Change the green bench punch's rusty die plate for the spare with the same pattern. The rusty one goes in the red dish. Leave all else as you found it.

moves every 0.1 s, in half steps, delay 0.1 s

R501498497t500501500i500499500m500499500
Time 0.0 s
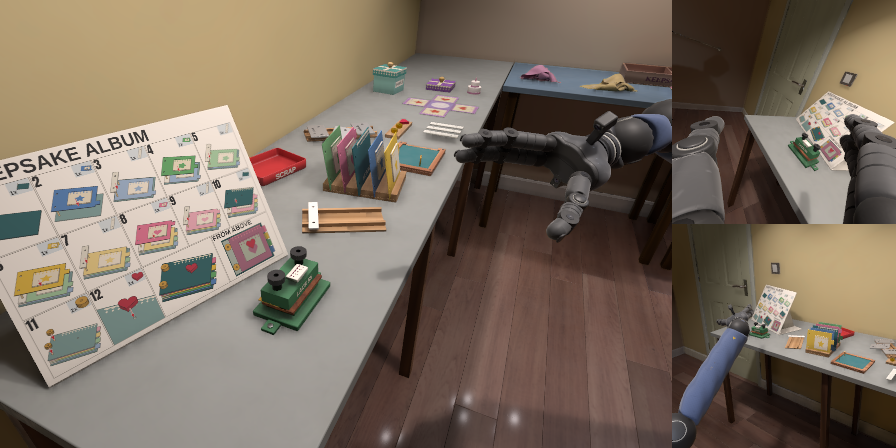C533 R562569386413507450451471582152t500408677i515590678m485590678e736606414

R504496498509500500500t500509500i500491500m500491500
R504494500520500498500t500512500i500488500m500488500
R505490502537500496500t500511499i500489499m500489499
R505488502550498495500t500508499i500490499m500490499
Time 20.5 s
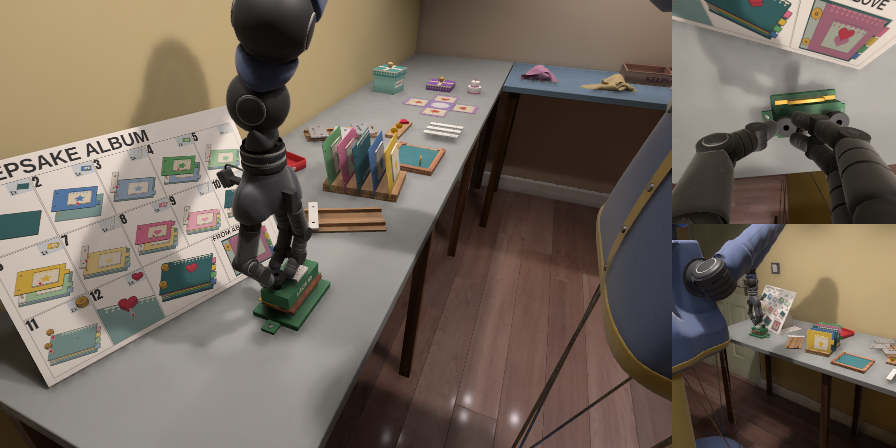C533 R476604379500600501547500588015t500481676i515518677m485519677e520442445

R504500498499396498500e507472462
R504500500500396500500
R504498500500396500500
R503498501499396498500e506476460
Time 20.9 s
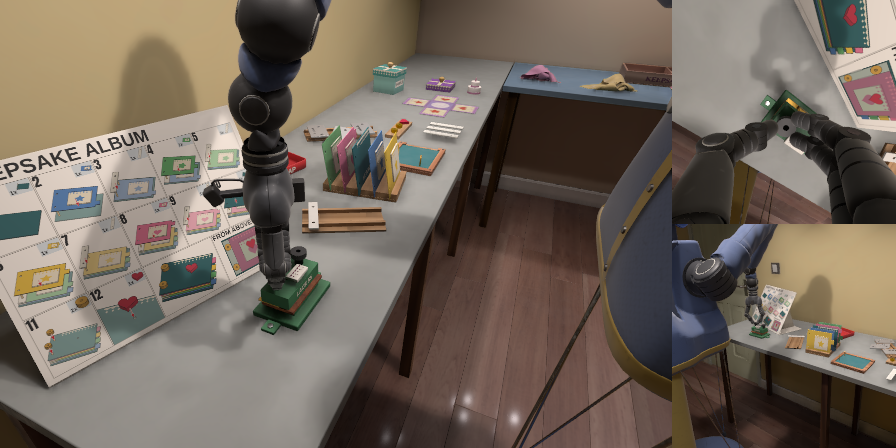C533 R476604379500600500474500597015t500481676i515518677m485519677e522435436

R503500501499394498500
R503498501500398500500t500503499
R503498501500412500500t500501500m500499500e497504504
R500500500500432500500t500499500i500501500m500501500e489528547
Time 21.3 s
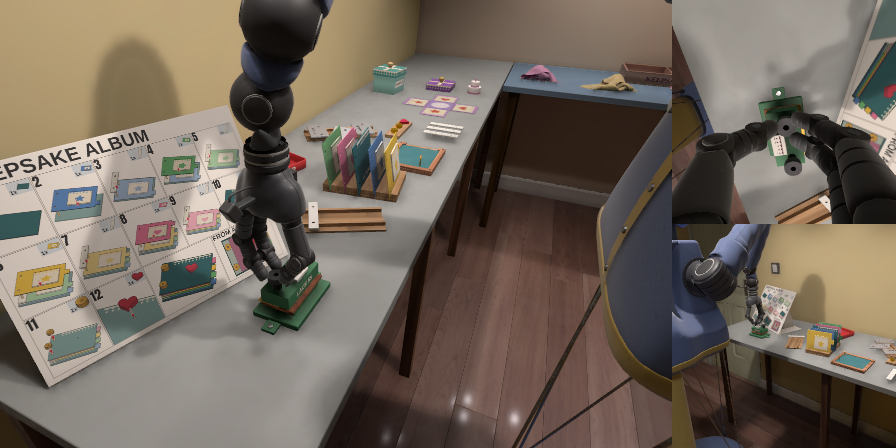C533 R477604379500600500415500553015t500481676i515518677m485519677e523430427

R500498500500486500500t500498500i500502500m500502500
R499496498500540500500t500497500i500504500m500504500
R500496496500578500500t500497500i500504500
R502496495501598502500i500502500
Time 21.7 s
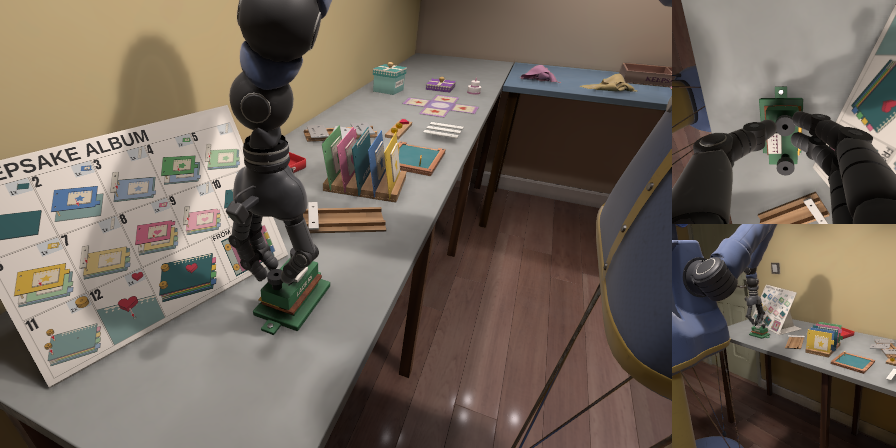C533 R477604380500600500416500554021t500478676i515521677m485521677e522434435

R500496496501604502500t500498500
R498496496500604500500t500498500i500501500m500501500
R498498496500604500500i500502501e490538535
R500500496502604499500m500501500
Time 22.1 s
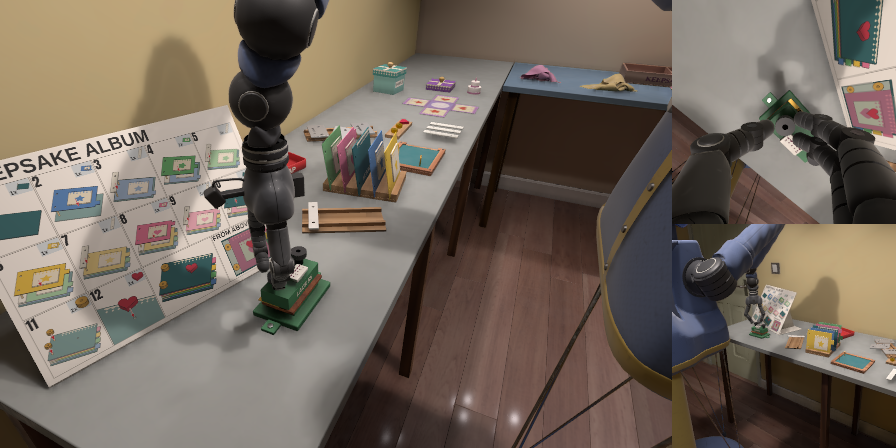C533 R476604379500600499475501597025t500475676i515522677m485523678e521441445

R501498497503604501500
R499498498501604502500t500499500e492536532
R499498498501604502500
R499498498500604500500
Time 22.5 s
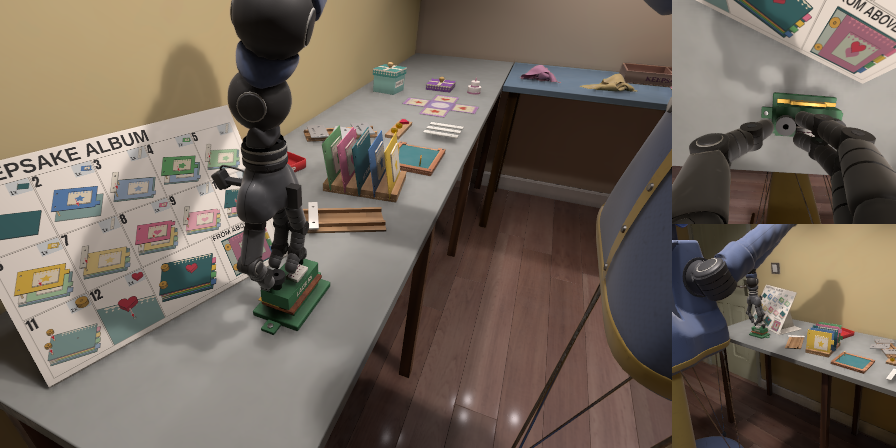C533 R476604379500600500548500588027t500474676i515524678m485524678e519447452

R499500498500604500500e493540529
R499500498500604500500
R499498498503604501500
R500498500503604501500e493536524
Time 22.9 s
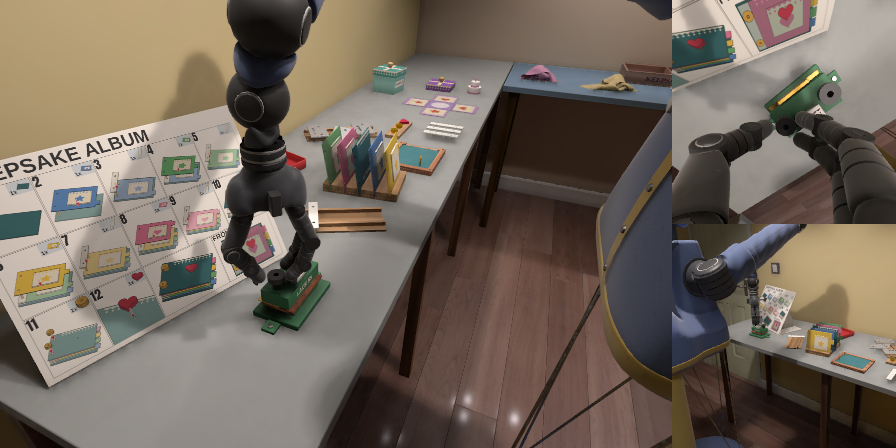C533 R476604380500600499595500531027t500474676i515524678m485524678e518455458

R502498499502604499500
R502498499500604500500e497534524
R503500501501604502500
R503498501501604502500
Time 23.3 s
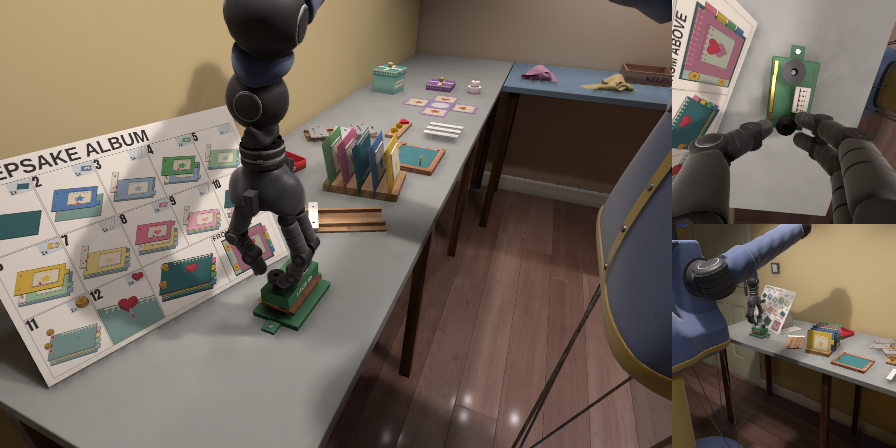C533 R475604380500600500591500458027t500474676i515524678m485524678e517462463

R504498498500602500500e497534520
R504498498500600500500
R503498496502596499500e496522509
R503500496502594499500e496512502
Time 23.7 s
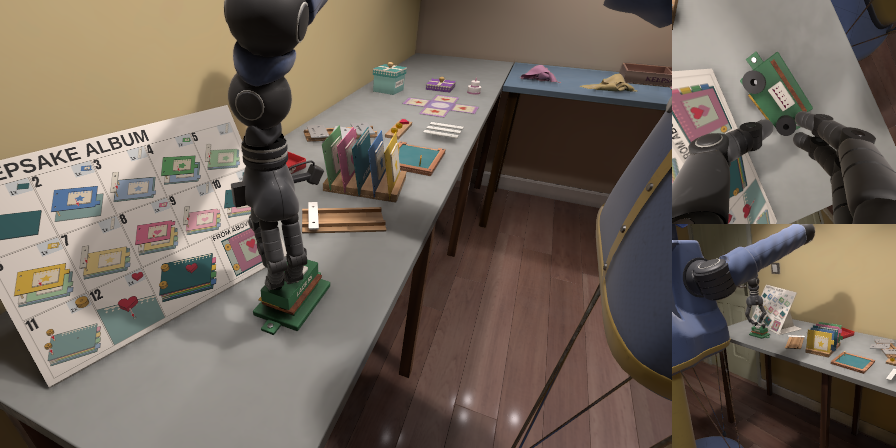C533 R476604380500600500539500408027t500474676i515524678m485524678e517469468

R503498496501594502500
R504498498501596502500
R504498498500598500500e498534517
R504500498500600500500
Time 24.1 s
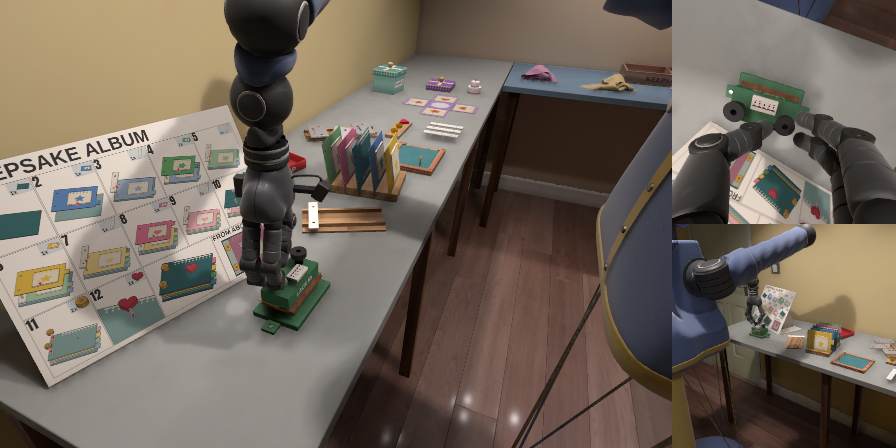C533 R476604380500600500472500404027t500474676i515524678m485524678e517473469

R503498496500600500500e498532513
R503500496500600500500
R502500495500600500500t500501500i500499500e498530508
R502502495502592499500t500504500i500495500m500496500e497498495
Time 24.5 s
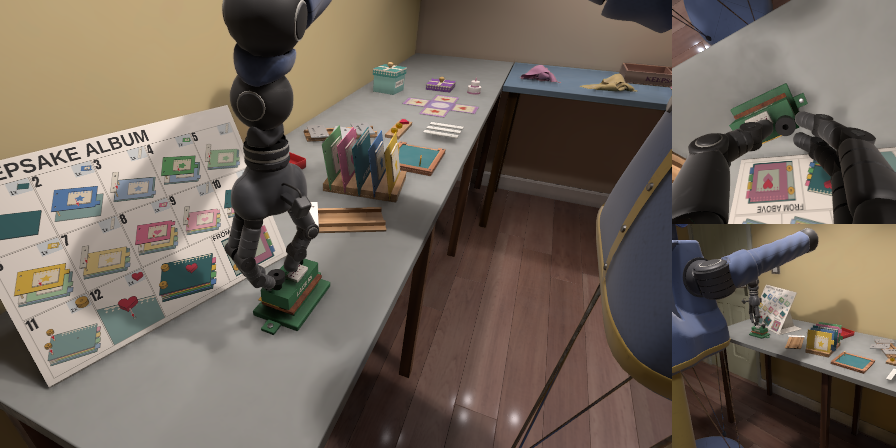C533 R477604380500600500415500447027t500474676i515524678m485524678e516479472

R502502495503578501500e498480488
R502498495501550502500t500504500i500496500
R504498498500522500500t500501500i500499500m500500501
R500498500t500509497i500493498m500493498
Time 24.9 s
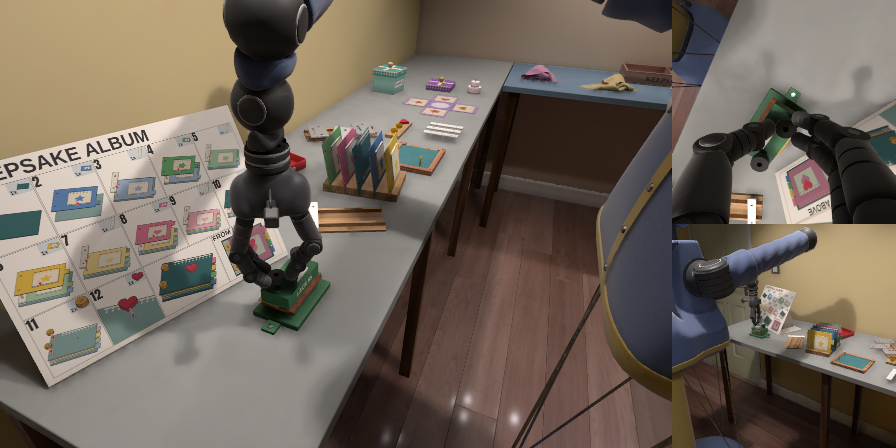C533 R477605379500600500401500490020t500478676i515519678m485521678e516478471

Rt500515494i500489496m500488496
R501498497500498500500t500511496i500492497m500492497
R501498497500480500500t500511496i500492497m500493497
R502498499500452500500e502484495
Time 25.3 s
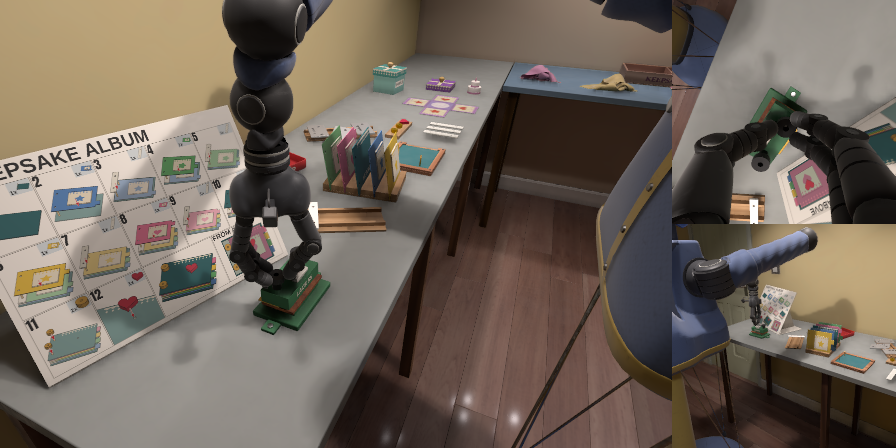C533 R477605380500600500400500491015t500481675i515517677m485518677e516478471

R500498500500428500500t500510496m500494498
R500498500500410500500t500512496i500490497m500491498
R500498500500402500500t500513495i500489496m500490497e503472489
R499498498500400500500t500515494i500488496m500489496
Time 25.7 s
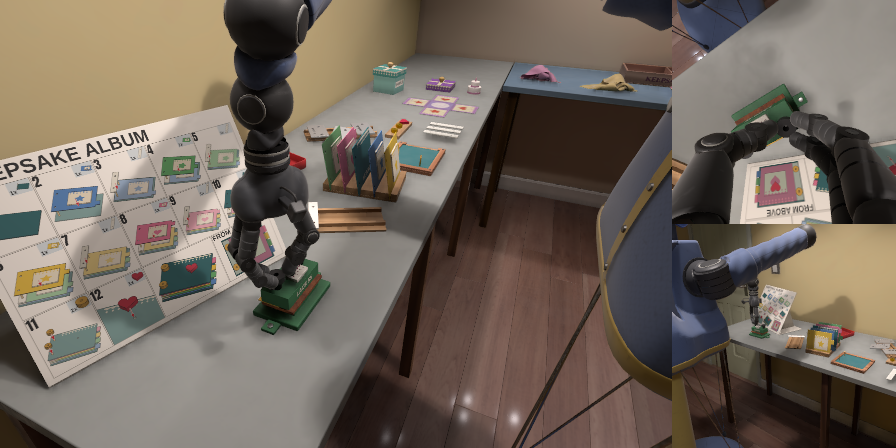C533 R477605380500600500415500448014t500481675i515517677m485518677e516474470

R499498498500402500500t500513495i500490497m500491497
R499498498500402500500e502474487
R497498499500400500500t500511496i500491497m500492497
R498498496500400500500t500510497i500492497m500493498e502470483
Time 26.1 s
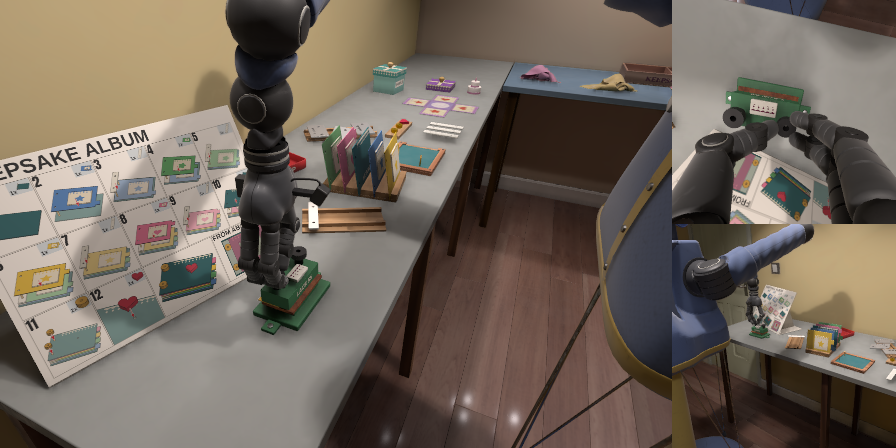C533 R476604380500600500479500402014t500481675i515517678m485518677e517468466

R498498496499400498500t500509497m500494498
R498498496499400498500t500509497i500493497e503470480
R498498496500396500500t500508497i500494498m500495498
R500498496498396501500t500506498i500495498m500496499e503468473
